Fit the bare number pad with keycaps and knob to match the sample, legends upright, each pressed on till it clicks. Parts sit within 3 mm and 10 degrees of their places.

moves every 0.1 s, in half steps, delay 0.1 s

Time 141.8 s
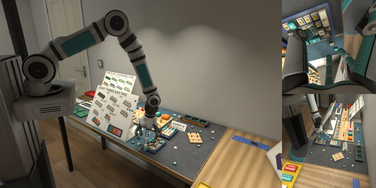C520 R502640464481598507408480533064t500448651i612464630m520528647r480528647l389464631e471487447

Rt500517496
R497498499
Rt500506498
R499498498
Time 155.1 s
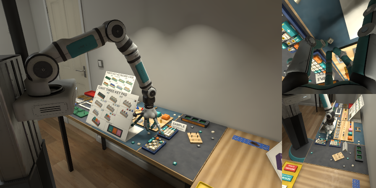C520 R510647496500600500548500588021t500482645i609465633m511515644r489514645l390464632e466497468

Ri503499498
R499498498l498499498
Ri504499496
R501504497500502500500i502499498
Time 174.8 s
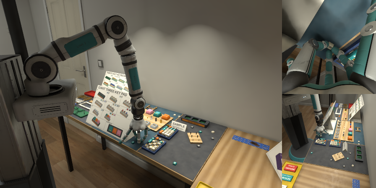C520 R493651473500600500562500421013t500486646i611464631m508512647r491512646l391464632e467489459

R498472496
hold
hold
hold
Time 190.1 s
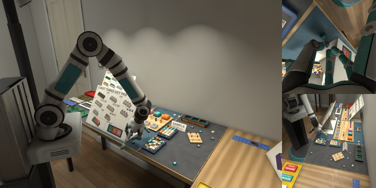C520 R482647474468590530435456562010t500487647i613463629m508511646r493510647l388463629e446508438

R499524498
R499518498
R499508498
R499502498
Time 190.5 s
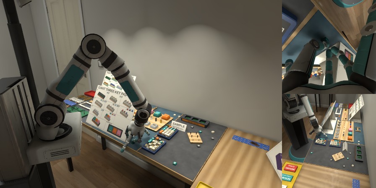C520 R483652474468590530435456562009t500489646i613463629m508511646r493510647l388463629e449511439

Rt500498501
R500500500t500497501
R503500501
R506500503t500496502
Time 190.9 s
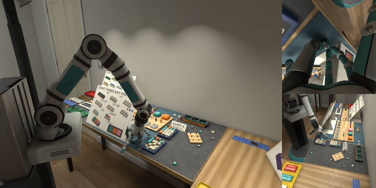C520 R483652474468590530435456562009t500489645i613463629m508511646r493510647l388463629e449511439

R510500506
R512500510
R515500510t500495503
R515500512
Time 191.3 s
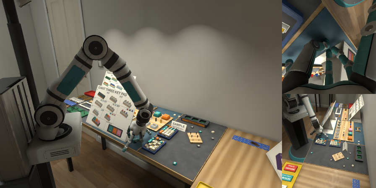C520 R486652476468590530435456562009t500489646i613463629m508511646r493510647l388463629e450512440

R518500513
R518500513t500494503
R518500513
R515500512
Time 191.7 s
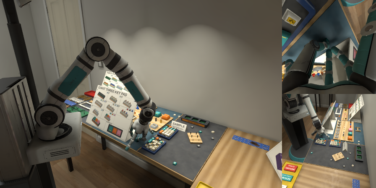C520 R490652479468590530435456562009t500489646i613463629m508511646r493510647l388463629e452514442

R517500511t500493503
R517502511
R517502511t500493503
R515502510
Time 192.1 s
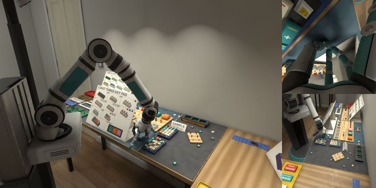C520 R494652482468590530435456562009t500489646i613463629m508511646r493510647l388463629e454516443

R512500510t500492503
R505502506
R504502503
Rt500493504
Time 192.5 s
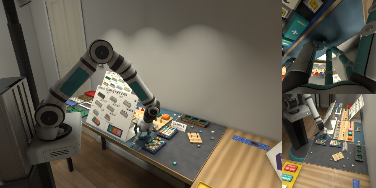C520 R496652483468590530435456562010t500487646i613463629m508511646r493510647l388463629e455517444

Rt500493504
R497500499
R498492501
R498482501
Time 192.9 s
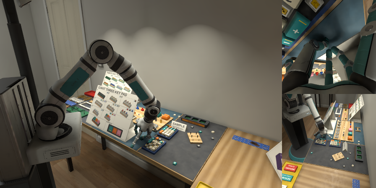C520 R496651484468590530435456562011t500485648i613463629m508511646r493510647l388463629e454516444

R499474507t500495502
R498472514t500502499
R498480510t500505497
Rt500506497
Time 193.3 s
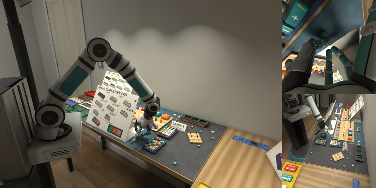C520 R496646486468590530435457562013t500483648i613463629m508511646r493510647l388463629e452514444

hold
hold
hold
R501500497502496499500t500498500m501502500r499502500
R500500496499490498500t500495500m503504500r497505500
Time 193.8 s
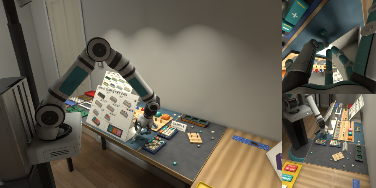C520 R496647486468590530434456561011t500487647i613463629m508511646r493511647l388463629e452514444

R501500493489480488500t500491500m505507500r495507500
R502500490480470474500t500490500m506509500r493509500
R502500490479464468500t500489500m507510500r492510500
R502502490480464465500t500489500m507510501r492510500
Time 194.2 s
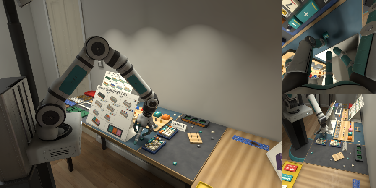C520 R497647484478597513417474550031t500476647i613463629m514519646r486519647l388463629e447512447

R500504491481474465500t500490500m506509501r494509500
R498502496484488465500
R499500498491496478500r498503500
hold
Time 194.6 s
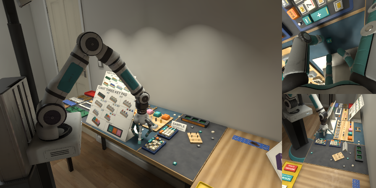C520 R497648483500600500408499540051t500466647i613463629m519527647r481527647l388463629e440508449

hold
hold
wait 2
R496496497
hold
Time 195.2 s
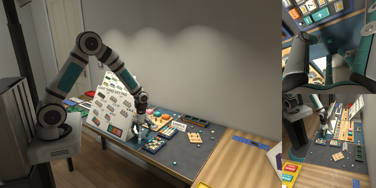C520 R497648483500600500408500540052t500466647i613463629m520528647r480528647l388463629e440508449

hold
hold
R499512489t500503500m498496500r502497500
R498524483t500507500m496493500r504494500
R497526486t500510500m494491500r506492500
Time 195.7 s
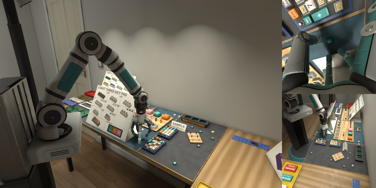C520 R497650481500600500408500540049t500467647i613463629m519526647r481527647l388463629e442509449

R496522493t500511500m493490499r507491500
R496516497t500511500m492490499r507490500
R499510498t500511500m493490500r507490500
Rt500501499i499500501m499499499r501498499
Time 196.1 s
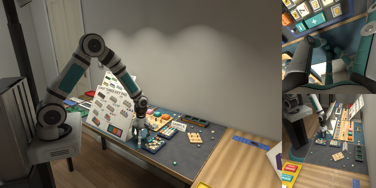C520 R497655480500600500408500540024t500480647i613463629m511516647r488517647l388463629e444510450

Rt500502499i499501501m499498499r501498499l502501502
Rt500502499i498501502m499498499r501499499
Rt500503500m498498500l503501502
Ri499500501l502501502
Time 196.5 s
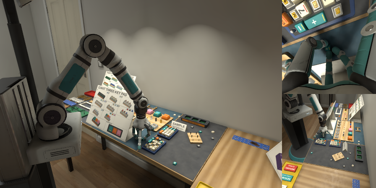C520 R497655480500600500408500540016t500484646i612464630m509512646r491513646l389464631e444511451

hold
hold
R499496498t500500501i502499498r500500501l497499497
Rt500501500r500499500
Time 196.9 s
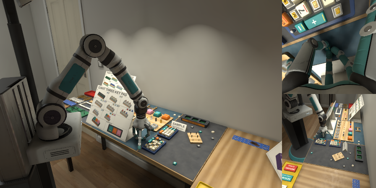C520 R497655480500600500408500540014t500485646i611464631m508511646r491513646l390465632e444510450

R499496498i501500499l499499499
R499494498t500501500i501500499l499499499
R499486498t500501500
R499476498i499500501l501501501
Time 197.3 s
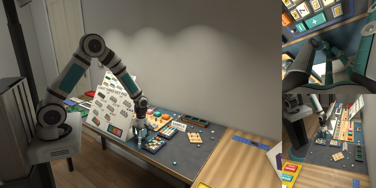C520 R497654481500600500408500540013t500486646i612464630m508511646r491512646l388463630e443510450

R498464496i498501502l502501502
R498460496
R499472498i499500501
Rl501500501
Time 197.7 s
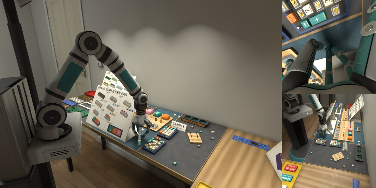C520 R497647480500600500408500540013t500486647i611464631m508511646r491512646l389464631e439507448

hold
R499498498
R499496498l500500499
R502488495
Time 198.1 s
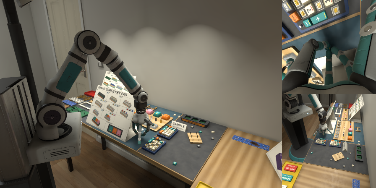C520 R497647481500600500408500540013t500486647i611464631m508511646r491512646l390464632e439507448

R509482491l500500499
R527482482500498500500l500500501
R546486471500494500500l500500501
R573492458500490500500
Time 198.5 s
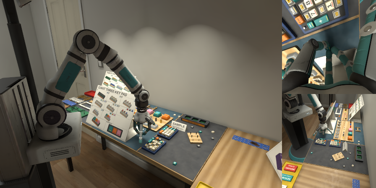C520 R501644478500600500408500539013t500486647i611464631m508511646r491512646l390464631e440507446

R589498446500490500500
R579504452500490500500l500500499
R556508464499492498500
R532510479
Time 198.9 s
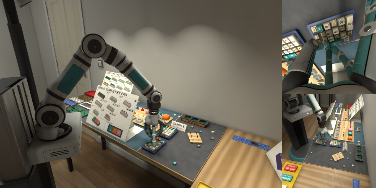C520 R519644469499600500405499532013t500486647i611464631m508511646r491512646l391464633e449512443

R515512490
R504508495
hold
hold
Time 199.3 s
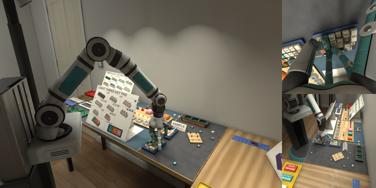C520 R522646467500600500405500531013t500486647i611464631m508511646r491512646l394465635e451514443

hold
R497500499500498500500
R499504498
R499508498
R499510498
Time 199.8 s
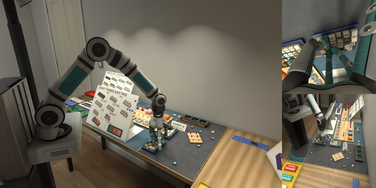C520 R522647467500600500405500530013t500486647i611464631m508511646r491512646l394465635e452514443

hold
hold
hold
R498500496
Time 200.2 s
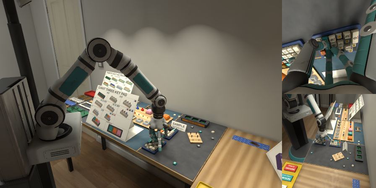C520 R522648467500600500405500530013t500486647i611464631m508511646r491512646l394465635e452514443

Rt500497500i501500499m502503500r498502500l495498495
Rt500493500m504505500r497505500l494498495
Rt500492500i502500498m505506501r496505500
Rt500493500i503499497m505506501
Rt500495501m504506502l496499496
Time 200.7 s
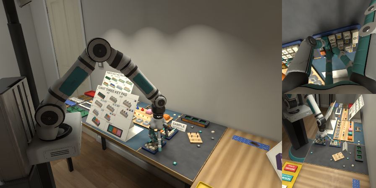C520 R522648467500600500405500530024t500479646i610464631m511515646r488516646l390464631e452514443

R499494498m504505502
R497484499m503504501
R497482499t500499500m502503501l497499497
R499490498t500501500m499500500l497499497
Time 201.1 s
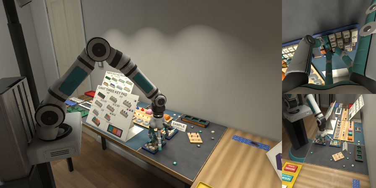C520 R522646467500600500405500530031t500476647i612464630m515520647r487517646l390464632e451513443

Rt500502500m498498500
Rt500502500l497499497
hold
R497494499500502500500t500496499m502502499r498504500
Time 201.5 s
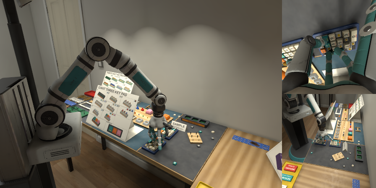C520 R522646467500600500405500530028t500478647i612464630m513518647r487517646l389464631e451513443

R497488499500506500500t500493500m504505500r496506501
R496486505502514499500t500490500m506508500r494509501
R494488510502528499500t500491500m506508500r494508500
R490492516502548504500
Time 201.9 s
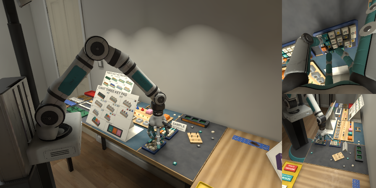C520 R521644468500600500409500542045t500469647i612464630m518525647r482525647l389464631e450512443

R488494524506570511500
R488498524511572512500
R490498519514556513500
R492498511515536512500
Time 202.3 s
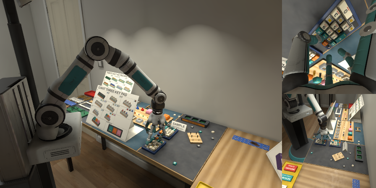C520 R519643474493599508439490579052t500466646i612464630m520528646r480528646l389464631e451513443

R497500504515520510500
R499504498513510507500
R499510498
R496514497
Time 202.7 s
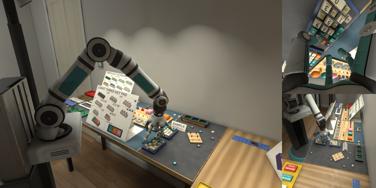C520 R518644475489598517448480583052t500466646i612464630m520528646r480528646l389464631e453514441

R497514499
R500514496
R501514493
R502518490t500498501
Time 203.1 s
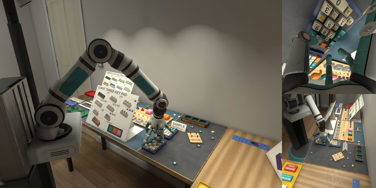C520 R518647474490598517448480583050t500470645i612464630m520528647r480528646l389464631e454516442

R500522491
R498524492t500492504
R496528493t500489505
R495532496t500485507
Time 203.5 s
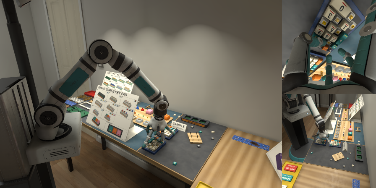C520 R520649472491598517448481583045t500477641i612464630m520528647r480528646l389464631e455516441

R494536497t500481509
R492536497t500477511
Rt500472512
R488526504t500468513
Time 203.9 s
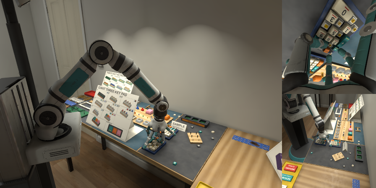C520 R520650471492598516448482583042t500481638i612464630m520528647r480528646l389464630e456517441

R490512507t500465514
R489500510t500462513
R489492513t500463510
R491486509t500467507
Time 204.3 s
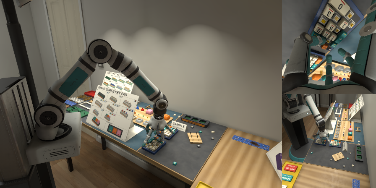C520 R518647474491598516448481583052t500467647i612464630m520528647r480528646l388464630e454515442

R498476501
R503468501t500484501
R510462506t500498499
R506470508t500518497
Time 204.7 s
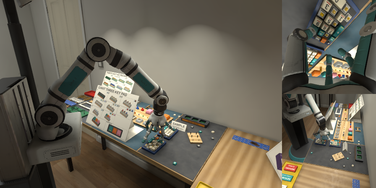C520 R519641476490598517448480583069t500441651i612464630m520528647r480528646l388464630e451513441

R504486503t500523496
Rt500520496
hold
hold
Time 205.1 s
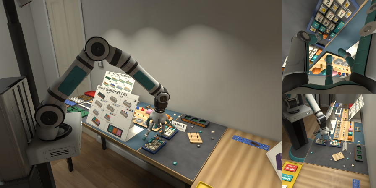C520 R520639476489598517448480583053t500465647i612464630m520528647r480528646l388464630e451513441

B502499500
B509494500
B518487500
B527481500
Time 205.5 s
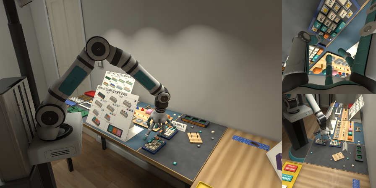C520 R523639475490598517448480583053t500466647i612464630m520528647r480528646l388464630e456513440

B535476499
B541472499
B545469500
B547467500
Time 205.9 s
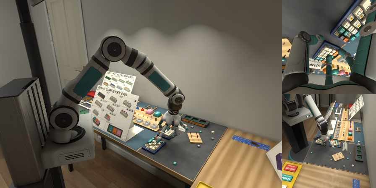C520 R544639468489598517448480583053t500466647i612464630m520528647r480528646l388464630e475513434

B548467499
B546468499
B542471500
B536474500
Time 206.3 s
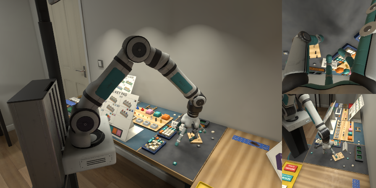C520 R568639460489598517448480583053t500466647i612464630m520528647r480528646l388464630e499513426

R496496500 B530479499
B522485499
B512492500
hold
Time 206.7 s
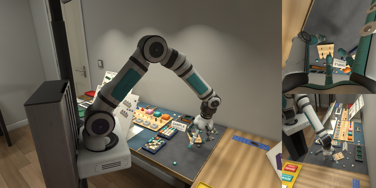C520 R580639456489598517448480583053t500466647i612464630m520528647r480528646l388464630e510513422

hold
hold
hold
hold
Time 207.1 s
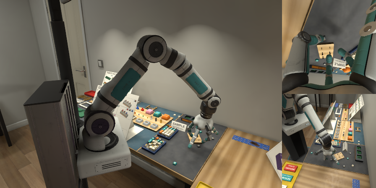C520 R579639457490598517448480583053t500466647i612464630m520528647r480528646l388464630e510513422

hold
hold
hold
R499498498500498500500t500503500i501500499m498498500r501498500l499500499
R500500500499492498500t500507500m496495500r503495500
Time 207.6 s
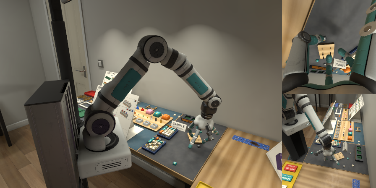C520 R579639457489598517448480583053t500466647i612464630m520528647r480528646l388464630e510513422

R501502502495482496500t500510500m495492500r505493500
R501502506489470492500t500505500m494491500r506491500
R503504510486452487500t500506500m497496500r503496500
R505508513488440486500t500504500m497496500r503496500
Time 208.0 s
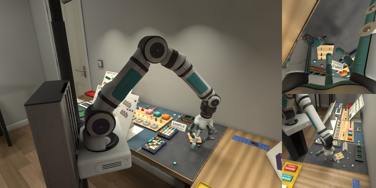C520 R579640458491599510433487573035t500474647i611464631m515520647r485521647l389464631e510514425

R505512513490434485500t500505498m498497498r502498498
R504514512490434485500t500512494i499500501m493491495r506492495l501500500
R502518508495446491500t500501500i502499498m499500500r501500500l498499498
R503522505498462496500t500505499i501500499m497497499r503497499l499499499
